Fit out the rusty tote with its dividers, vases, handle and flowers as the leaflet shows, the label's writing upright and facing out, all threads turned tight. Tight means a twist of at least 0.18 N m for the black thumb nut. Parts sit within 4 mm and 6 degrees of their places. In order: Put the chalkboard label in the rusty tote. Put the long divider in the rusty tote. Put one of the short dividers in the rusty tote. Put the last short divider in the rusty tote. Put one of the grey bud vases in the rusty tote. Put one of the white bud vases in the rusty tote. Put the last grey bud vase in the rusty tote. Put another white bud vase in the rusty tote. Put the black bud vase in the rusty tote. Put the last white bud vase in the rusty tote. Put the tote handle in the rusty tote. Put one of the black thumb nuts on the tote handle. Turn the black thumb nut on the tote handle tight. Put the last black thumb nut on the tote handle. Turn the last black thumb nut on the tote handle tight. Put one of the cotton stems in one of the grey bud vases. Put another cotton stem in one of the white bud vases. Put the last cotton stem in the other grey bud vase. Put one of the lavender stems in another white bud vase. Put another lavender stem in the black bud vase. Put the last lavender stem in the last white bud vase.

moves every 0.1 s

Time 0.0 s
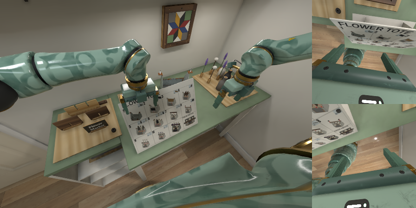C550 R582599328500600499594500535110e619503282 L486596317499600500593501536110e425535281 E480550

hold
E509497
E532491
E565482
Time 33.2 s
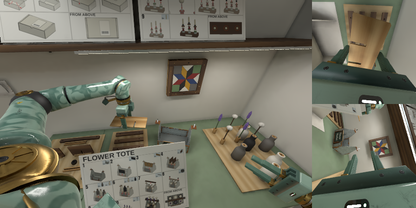C535 R590607304432500573500400500040e627571201 L461611360499600499506501600083e403554319 E535534

L554495502500509499500
L554495503500509500500
L555495502500509500500
L555495501501509499500
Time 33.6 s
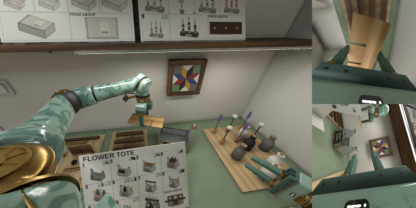C535 R590608304432500573500400500040e626571201 L488609361499600498521502598083e421558330 E535534

L554495499501509499500
R500499499 L553496495500510500500
L554496492500511500500
L553497488500511499500
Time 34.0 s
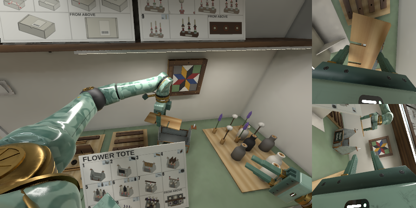C535 R590607304432500573500400500040e627571201 L511608360499600498536502593083e442559336 E535534

L552498484501510499500
L550499480501511499500
L549499477500511499500
L548500474500511500500
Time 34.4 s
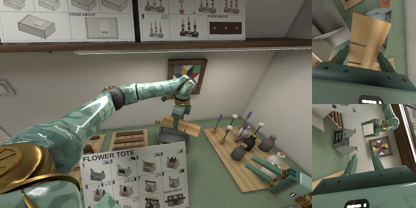C535 R590607304432500573500400500040e627571201 L533608351499600499550502586083e461558337 E535534

L547500471500511500500e543503492
L546500469500511499500
L544501468500511499500
L543500468500511499500
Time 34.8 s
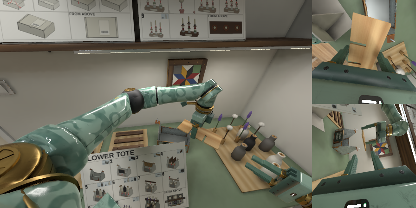C535 R590607303432500573500400500040e627571201 L553608338499600499564502577083e480558332 E535534

L538501472500510499500
L532501477501508499500
L522500484500506500500
L512499491500503500500
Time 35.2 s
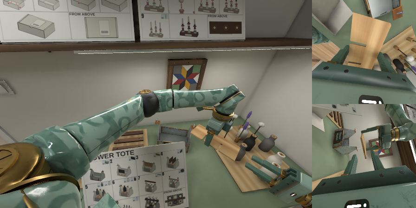C535 R590607303432500573500400500040e626571201 L565608330498600499572502569083e493556326 E535534

L505499496
L502500498500501499500
hold
hold
hold
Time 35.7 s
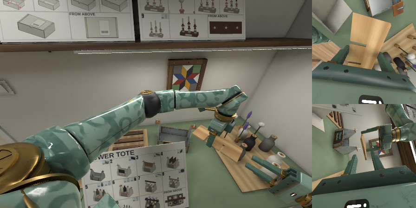C535 R590607303432500573500400500040e626571201 L566608329499600499573501568083e495556325 E535534

R492499507
R484499515499500501500
R481500518
R482500517499500501500
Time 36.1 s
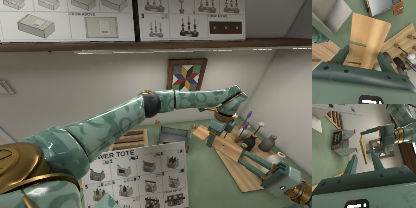C535 R585607309431500573501400501040e625572205 L566608329499600499573501569083e495556325 E535534

R487499512
R492499507
R495499504
hold
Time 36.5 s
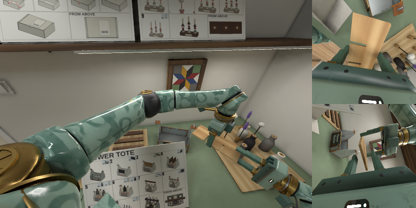C535 R581607313431500573502400501040e624573209 L566608329499600499573501569083e495556325 E535534

R499500501
R500500500500500500460
hold
hold
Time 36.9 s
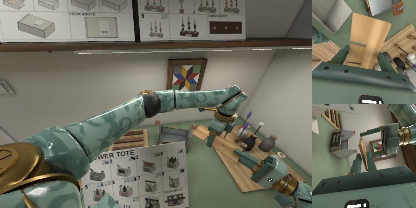C535 R581607313431500573502400501005e624573209 L566608329499600499573501569083e495556325 E535534

hold
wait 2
L499499500500500500527
hold
hold
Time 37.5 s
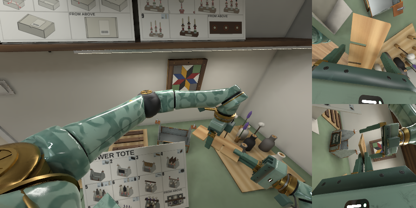C535 R581607313431500573502400501005e624573209 L566608329499600499573501569110e495556325 E535534

hold
hold
L500497500
L500494500
L500491500
